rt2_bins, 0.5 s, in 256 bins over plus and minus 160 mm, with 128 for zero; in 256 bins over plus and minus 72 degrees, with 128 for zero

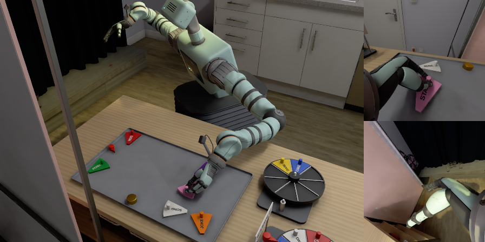R 470 -286 211, 61 68 -42, 58 -74 -34, 81, tips 13 -10 103, 18 89 104, 3 90 105. L 495 655 34, 68 -31 -67, -42 -91 0, 0, tips 13 -30 104, 13 -49 105, 6 -36 59. Base. Camera 824 1358 881, -33 -74 -59, -91 42 -2

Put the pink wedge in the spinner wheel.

0 128 128 128 128 128 128 0 128 128 128 128 128 128 128 128 128 87 153 172 129 127 141 255 128 132 130 127 123 130 128 128 126 128 128 128
